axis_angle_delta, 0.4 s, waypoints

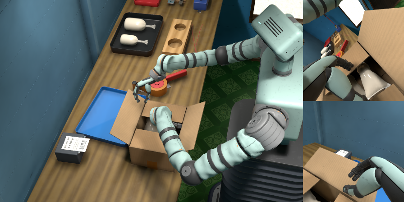R 569 -64 216, -4 59 -81, 100 8 1, 21, tips 13 23 105, 18 56 106, 3 57 106. L 433 4 151, 0 0 -100, -10 100 0, 81, tips 13 8 103, 18 -89 104, 4 -89 105. Base. Camera 126 1134 1585, 21 -64 -73, -96 -26 -5

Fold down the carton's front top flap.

right position: 7.5 1.0 3.3; rotation: -0.83 -0.28 -0.48 8.4; gripper: 2.1; thumb: 0.0 0.0 -0.1; index: 0.0 0.0 -0.1; middle: 0.0 -0.1 0.0
left position: 0.0 0.0 -0.1; rotation: -0.95 0.28 0.16 0.8; thumb: 0.0 -0.2 0.1; middle: 0.0 0.0 0.0
base: 0.0 0.0 -0.1
